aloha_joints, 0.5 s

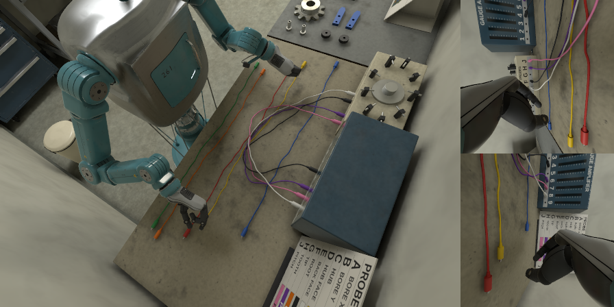R joints -1 37 2 131 4 -73 -19, 450 -408 92, 30 -66 -69, 91 40 2, 10, tips 15 29 124, 15 65 126, 7 43 74. L joints 11 17 -20 131 -20 -87 -19, 460 274 88, 28 66 -70, -92 39 -1, 10, tips 15 -29 124, 16 -64 125, 7 -44 74. Torso joints 333. Base. Camera 660 -356 821, -30 26 -92, 85 51 -13
[0.194, 0.298, -0.354, 2.289, -0.349, -1.527, -0.339, 0.10, 0.015, -0.029, 0.124, 0.016, -0.064, 0.125, 0.007, -0.044, 0.074, -0.019, 0.642, 0.040, 2.292, 0.076, -1.268, -0.325, 0.11, 0.015, 0.029, 0.124, 0.015, 0.065, 0.126, 0.007, 0.043, 0.074, 0.333, 0.000, 0.000, 0.000]

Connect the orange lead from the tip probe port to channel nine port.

[0.108, 0.192, -0.494, 2.251, -0.748, -1.678, -0.057, 0.10, 0.015, -0.029, 0.124, 0.016, -0.064, 0.125, 0.007, -0.043, 0.074, -0.126, 0.540, 0.183, 2.206, -0.129, -1.274, -0.164, 0.10, 0.016, 0.028, 0.125, 0.015, 0.065, 0.126, 0.007, 0.043, 0.074, 0.333, 0.000, 0.000, 0.000]
